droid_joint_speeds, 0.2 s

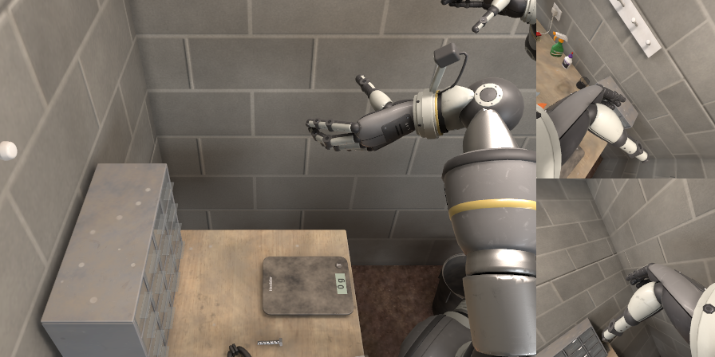R joints 89 36 -36 136 -130 88 -59, 417 -23 638, 41 86 -32, 90 -33 27, 81, tips 13 -10 103, 18 89 104, 3 90 105, -11 90 102, -24 88 86. L joints 37 105 16 131 -106 89 -16, 387 386 648, 97 -17 -15, -9 -91 40, 81, tips 13 10 103, 18 -89 104, 3 -89 105, -11 -90 102, -24 -88 86. Torso joints 350. Camera 51 864 1064, 50 -50 -70, -71 -71 0

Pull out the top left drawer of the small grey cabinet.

[0.00, 0.00, 0.00, 0.00, 0.00, 0.00, 0.00, 0.00, 0.000, 0.000, 0.000, 0.000, 0.000, 0.000, 0.000, 0.000, 0.000, 0.000, 0.000, 0.000, 0.000, 0.000, 0.000, 0.00, 0.00, 0.00, 0.00, 0.00, 0.00, 0.00, 0.00, 0.000, 0.000, 0.000, 0.000, 0.000, 0.000, 0.000, 0.005, 0.000, 0.000, 0.000, 0.000, 0.000, 0.000, 0.000, 0.000]
